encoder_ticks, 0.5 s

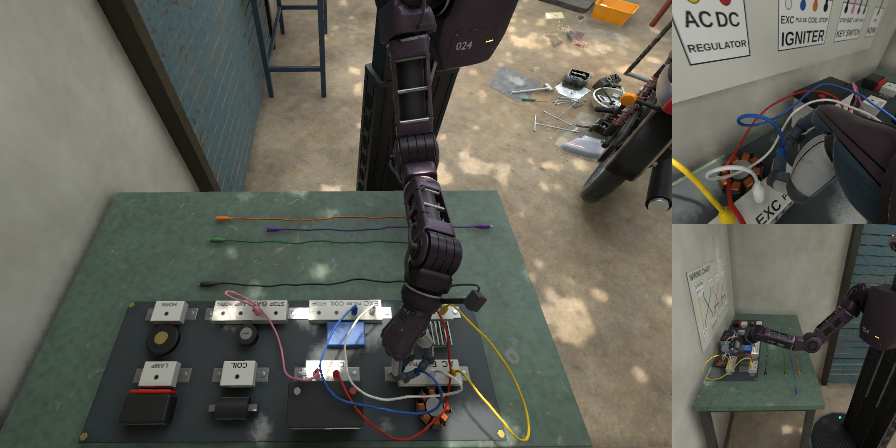R joints 37 3 22 69 -27 -56 71, 656 -356 65, 60 12 -79, 21 -98 1, 2, tips 16 28 90, 16 48 92, 5 38 53, -8 36 47, -18 35 43. Torso joints 695. Base. Camera 704 -507 636, -54 17 -83, 31 95 0
2473,2085,2295,2836,1745,1408,2859,2,16,28,90,16,48,92,5,38,53,-8,36,47,-18,35,43,695,0,0,2048

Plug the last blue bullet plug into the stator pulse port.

2449,2114,2236,2811,1754,1422,2924,0,18,39,84,18,39,87,5,38,53,-8,36,47,-18,35,43,695,0,0,2048
